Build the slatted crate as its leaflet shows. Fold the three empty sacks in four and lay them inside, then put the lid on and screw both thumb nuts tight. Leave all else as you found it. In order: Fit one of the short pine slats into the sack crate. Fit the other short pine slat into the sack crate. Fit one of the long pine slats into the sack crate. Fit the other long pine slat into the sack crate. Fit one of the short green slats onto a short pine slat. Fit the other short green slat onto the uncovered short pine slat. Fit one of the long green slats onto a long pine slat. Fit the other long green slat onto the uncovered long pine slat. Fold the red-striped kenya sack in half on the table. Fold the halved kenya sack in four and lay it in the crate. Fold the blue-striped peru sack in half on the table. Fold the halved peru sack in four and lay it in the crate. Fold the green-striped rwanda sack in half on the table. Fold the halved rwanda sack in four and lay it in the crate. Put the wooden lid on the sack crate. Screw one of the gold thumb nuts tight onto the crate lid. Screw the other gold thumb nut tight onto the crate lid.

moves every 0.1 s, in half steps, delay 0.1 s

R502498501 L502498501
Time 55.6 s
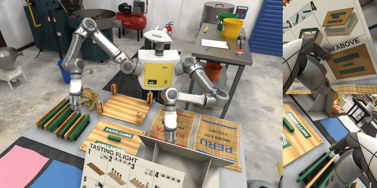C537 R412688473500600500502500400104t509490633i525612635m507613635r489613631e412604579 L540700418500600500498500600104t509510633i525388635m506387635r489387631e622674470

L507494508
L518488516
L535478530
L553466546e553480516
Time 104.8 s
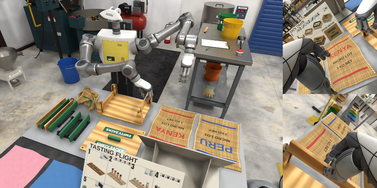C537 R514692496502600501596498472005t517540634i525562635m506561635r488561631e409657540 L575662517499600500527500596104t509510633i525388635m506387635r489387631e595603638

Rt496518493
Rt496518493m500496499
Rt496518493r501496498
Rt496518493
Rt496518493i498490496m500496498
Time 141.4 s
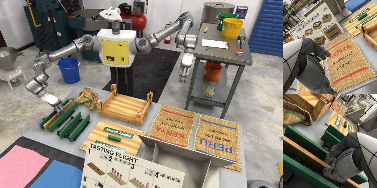C537 R368717484510599496593489466005t517540634i525561635m506561635r489561632e318668583 L574662517499600500527500596104t509510633i525388635m506387635r489387631e595603638

Rt502524491
Rt502524491
Rt502525491
Rt502525490
R511492506t502525490
R511490506t502525490
R511484506t502525490
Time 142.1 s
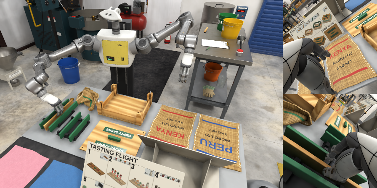C537 R368716484510599496593489465004t517540635i525560636m507561636r489561632e318668583 L574662517499600500527500596104t509510633i525388635m506387635r489387631e595603638

R511480509t502525490
R511476509t502525490r500495498
R512472507t502525490
R512462507t502525490
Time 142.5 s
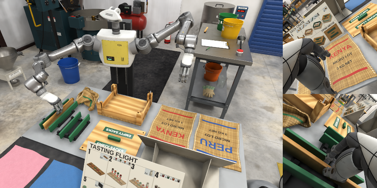C537 R368713484510599496593489465004t517540635i525560636m507561636r489560632e317667583 L574662517499600500527500596104t509510633i525388635m506387635r489387631e595603638

R512450507t502525490i497486494
R512440507t502525490e540486442
R514436508t502525490e540482442
R521438512499502502500t502525490
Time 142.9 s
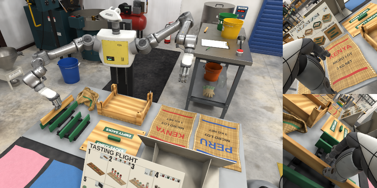C537 R368703483510599496593489465004t517540635i525561636m507560635r488560632e317663583 L574662517499600500527500596104t509510633i525388635m506387635r489387631e595603638

R535444517500510503500t502525490
R553454523502518504500t502525490
R571460529502526504500t502525490
R581466532502530504500t502525490
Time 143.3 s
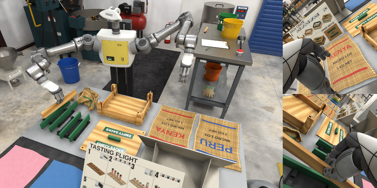C537 R373694486508600496590492458004t517540635i525561636m507560635r488559632e316656584 L574662517499600500527500596104t509510633i525388635m506387635r489387631e595602638

R581468532505532504500t502525490
R581468532505532504500t501525490
R583470534505532504500t501525490r500497499
R583472534503532502500t501525490
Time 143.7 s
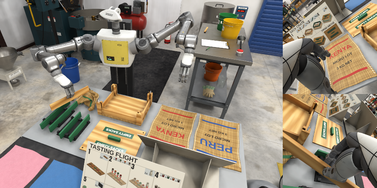C537 R392686493503600498577497437004t517540635i525561636m507560635r488559632e316652583 L574662517499600500527500596104t509510633i525388635m506387635r489387631e595602638

R583474534503530502500t501525490
R585482538502530501500t501525490
R586490539502532501500t501524490
R588496540500532500500t501524490e564512428
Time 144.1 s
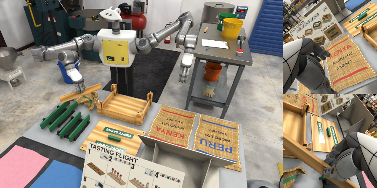C537 R409682500500600499561499421004t517540635i525561636m507560635r488560632e321649576 L574662517499600500528500596104t509510633i525388635m506387635r489387631e595602638

R589498541500532500500t501524490r500496498
R589500541500532500500t501524490
R589500541501532498500t501524490
R589500541501532498500t501524490r501497499
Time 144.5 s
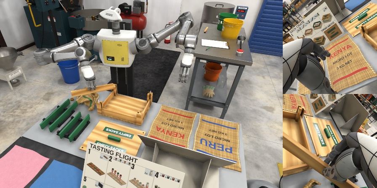C537 R427682508500600499541499409004t517540635i525561636m507560635r488559631e331649565 L574662517500600500528500596104t509510633i525388635m506387635r489387631e595603638

R589500541500532500500t501524490
R591500543502530501500t500524490
R590498544502530501500t500524490
R590498544500532500500t500524490e601482454
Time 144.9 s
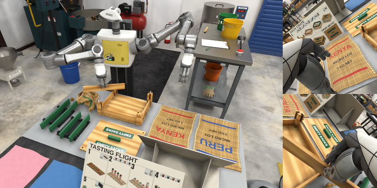C537 R445682516500600499519499402004t517540634i525561636m507560635r489560632e351649551 L574662517500600500528500596104t509510633i525388635m506387635r489387631e595603638

R591498543500532500500t500524491e603446466
R590500544500532500500t500524491e598418478
R590500544501532498500t500524491e601408490
R588498543501532498500t500524490e601410500
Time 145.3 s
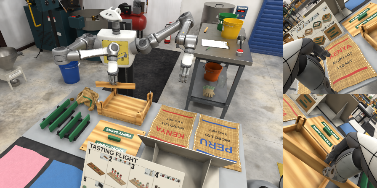C537 R463682524500600498495498400004t517540635i525561636m507560635r489559632e375635543 L574662517499600500527500596104t509510633i525388635m506387635r489387631e595603638

R585498543501530498500t500524490e603418511
R578500540501528498500t500524491e593444514
R570502537501522498500t500524491e579482508
R557508531501512498500t500524491e555500504
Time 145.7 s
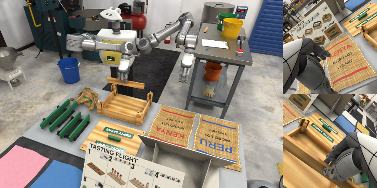C537 R480682531500600498474498403004t517540635i525561636m507560635r489559632e400614546 L575662517499600500527500596104t509510633i525388635m506387635r489387631e595603638

R543514526500506500500t500524491i498487495e539500505
R528516519t500524490e517512498
R517518513501500498500t500524490e499528489
R508520509t500525490
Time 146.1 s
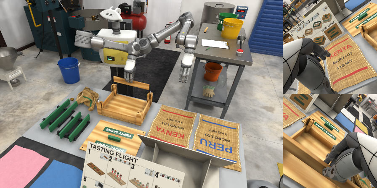C537 R488685535499600498470498405004t517540635i525561636m507560635r489559632e414609549 L575662517499600500528500596104t509510633i525388635m506387635r489387631e595602638

R504520505t500524490
R501516506t500524490
R501512506t499524490
Rt499524490
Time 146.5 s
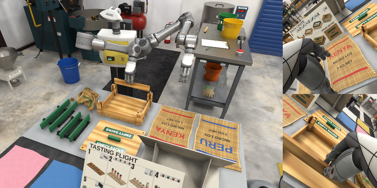C537 R489689535500600499470499405004t517540634i525561636m507560635r489560632e415611548 L575662517499600500528500596104t509510633i525388635m506387635r489387631e595603638

Rt499524490
Rt499524491
Rt499524491
Rt499524491
Rt499524490
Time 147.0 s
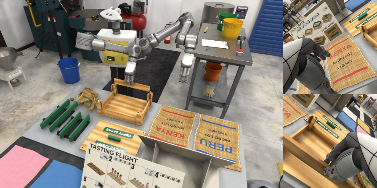C537 R489689535500600499470499405004t517540635i525561636m507560635r489559632e415612548 L575662517499600500527500596104t509510633i525388635m506387635r489387631e595603638

R501502506t499524490
R501504506t499524490
R502506507t499524491
R502508507500498500500t499524491
R502508507t499524491
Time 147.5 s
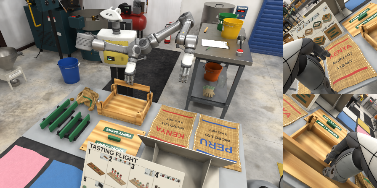C537 R489690535500600499470499405004t517540635i525561636m507560635r489560632e415612548 L575662517499600500528500596104t509510633i525388635m506387635r489387631e595603638

R501508506501498498500t499524490
R501508506t499524490
Rt499524490
R502504507t499524491
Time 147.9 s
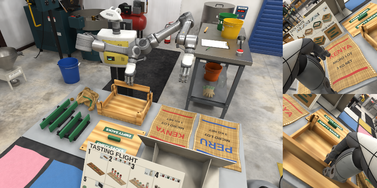C537 R489691535500600499472499404004t517540635i525561636m507560635r489560632e415613547 L575662517499600500528500596104t509510633i525388635m506387635r489387631e595603638

Rt499524491
Rt499524491m500494498
Rt499524491
Rt498524490
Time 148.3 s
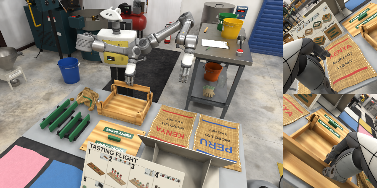C537 R489692535500600499472499404004t517540635i525561636m507560636r489560632e415614547 L575662517499600500528500596104t509510633i525388635m506387635r489387631e595603638

Rt498524490m499494497
Rt498524490
Rt498524490
R502502504t498524490
R502502504500498500500t498524490
R501504506t498524490
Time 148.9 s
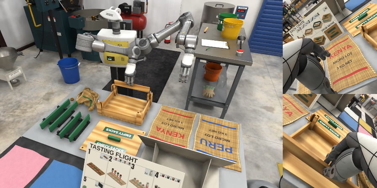C537 R489692535500600499472499404004t517540635i525561636m506560636r489560632e415614547 L575662517499600500528500596104t509510633i525388635m506387635r489387631e595603638

R501506506t498524490r499497499
R501508506t498524490
R501506506t498524491
R501504506t498524491
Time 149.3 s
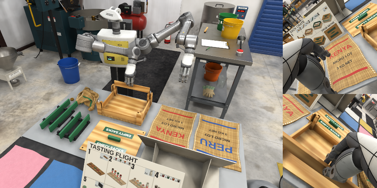C537 R489693535500600499473499404004t517540634i525561636m506560636r488560632e415615547 L575662517499600500528500596104t509510633i525388635m506387635r489387631e595603638

Rt498524490
R501502506t498524490
Rt498524490
Rt497524490
Rt497524491
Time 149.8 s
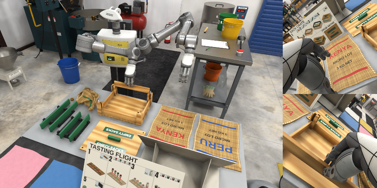C537 R489694535500600499473499404004t517540635i525561636m506560636r488559632e415615547 L575662517499600500528500596104t509510633i525388635m506387635r489387631e595603638

Rt497524491
Rt497524491
R502500507t497524490
R501500508t497524490
Rt497524490
Rt497524490
Rt496524490
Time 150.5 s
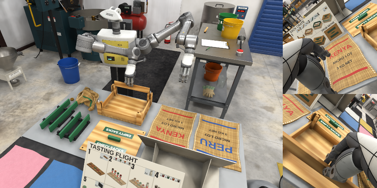C537 R489694535500600499473499404004t517540634i525561636m506560636r488559632e415615547 L575662517499600500527500596104t509510633i525388635m506387635r489387631e595603638

Rt496524491
R501502506t496524491
R501504506t496524491
R502508507t496524490
R504512505t496524490
R502518504t496524490
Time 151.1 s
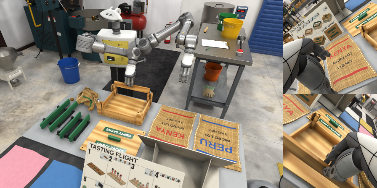C537 R489695536500600499473499404004t517540635i525561636m506560636r488559632e415616547 L575662517499600500527500596104t509510633i525388635m506387635r489387631e595603638

R502524504t496524490
R501528506t496524490
R501534506t495524491
R501538506t495524491
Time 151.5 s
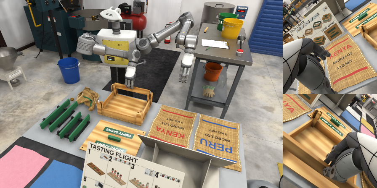C537 R489699535500600499473499404004t517540634i525561636m506560636r488559632e416619546 L575662517499600500528500596104t509510633i525388635m506387635r489387631e595603638

R501538506t495524490
R502538504t495524490
R501540506t495524490e484538488
R501536506t495524490
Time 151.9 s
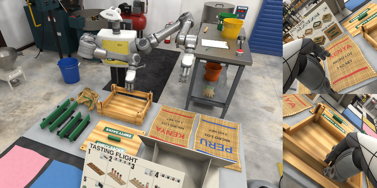C537 R489707535500600499473499404004t517540635i525561636m506560636r488559632e417625544 L575662517499600500528500596104t509510633i525388635m506387635r489387631e595603638

R501532506t495524490
R501526506t495524490
R501520506t495524490
R501514506t495524490
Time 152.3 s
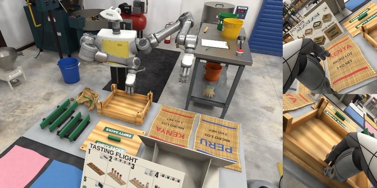C537 R489714535500600499473499404004t517540634i525561636m506560636r488559632e419628544 L575662517499600500527500596104t509510633i525388635m506387635r489387631e595602638

R501508506t494524491
Rt494524490
Rt494524490
Rt494524490
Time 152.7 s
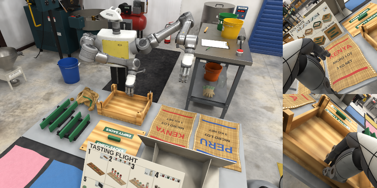C537 R489716535500600499473499404005t517540635i525561636m506560636r488559632e419630544 L575662517499600500527500596104t509510633i525388635m506387635r489387631e595602638

Rt494524491
Rt494524491
R502502504t496512496i499493498m500497499r500498499
Rt500500499i500500501m500499500r500500501
Rt500499500i500501500m500501500r500501500
hold
Ri500501499m500502500r500502499
Rt500500499i500501500r500502500
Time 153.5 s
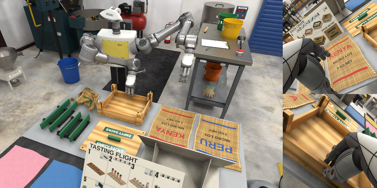C537 R489716535500600499473499404008t516537635i525563636m506562636r488560632e419630544 L575662517499600500528500596104t509510633i525388635m506387635r489387631e595602638

Rt499496500i500505500m500505500r500505500
Rt499492499i500509499m500507499r500509500
Rt499494500i500506499
Rr501505500
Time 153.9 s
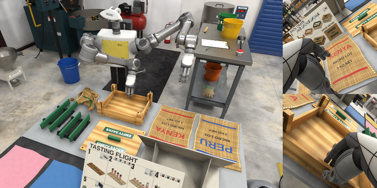C537 R489716535500600499473499404019t516533634i525569635m506568635r488568631e419630544 L575662517499600500528500596104t509510633i525388635m506387635r489387631e595602638

hold
Rt500501500i500499500
Rt500501500
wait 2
R501496506
R501488506
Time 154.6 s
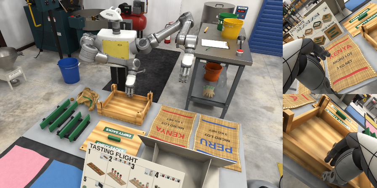C537 R489716535500600499473499404022t515532634i525569635m506570635r489570631e419630544 L575662517499600500527500596104t509510633i525388635m506387635r489387631e595602638

R501478506
R501468506
R501454506
R501442506
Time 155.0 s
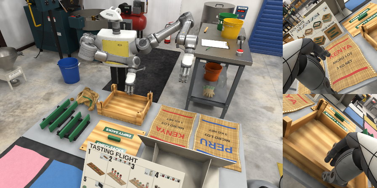C537 R489710535500600499473499404022t515532634i525569635m506570635r489570631e418627544 L575662517499600500528500596104t509510633i525388635m506387635r489387631e595602638

R499430504e462468501
R499424502e460464502
R489432491502492501500e441474497
R476448482502484501500
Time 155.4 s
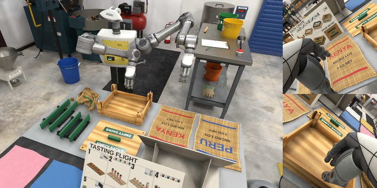C537 R489695535501600499473499404022t515532634i525569635m506570635r489570631e415617546 L575662517499600500528500596104t509510633i525388635m506387635r489387631e595603638

R459468465500476500500
R447482454500470500500
R442490448500466500500
R440492446500466500500
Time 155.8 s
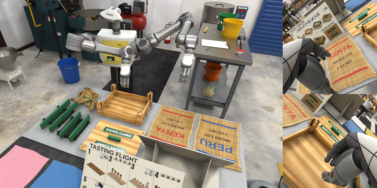C537 R479689526500600499492499400022t515532634i525569635m506570635r489570631e400613546 L575662517499600500528500596104t509510633i525388635m506387635r489387631e595603638

R440492446500466500500e380534501
R440490446501464498500e387534509
R442490448501464498500
R440492446500464500500
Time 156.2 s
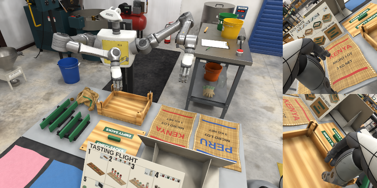C537 R468687515500600499515499401022t515532634i525569635m506570635r489570631e377614548 L574662517499600500527500596104t509510633i525388635m506387635r489387631e595603638

R442490445500466500500
R442490445500466500500
R443492446500464500500
R443492446500464500500e461522511
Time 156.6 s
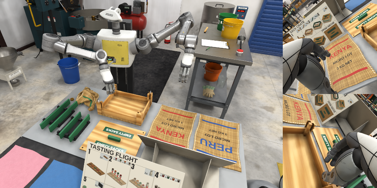C537 R453685501500600500543500410022t515532634i525569635m506570635r489570631e359617553 L574662517499600500527500596104t509510633i525388635m506387635r489387631e595603638

R443498446500466500500
R442504445500466500500
R442516445502464501500
R443520443499464502500
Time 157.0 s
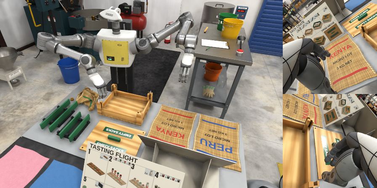C537 R441684489500600501565500424022t515532634i525569635m506570635r489570631e348618558 L574662517499600500527500596104t509510633i525388635m506387635r489387631e595602638

R443522440499464502500
R444522444499464502500
R450524451499462502500
R456526456499460502500
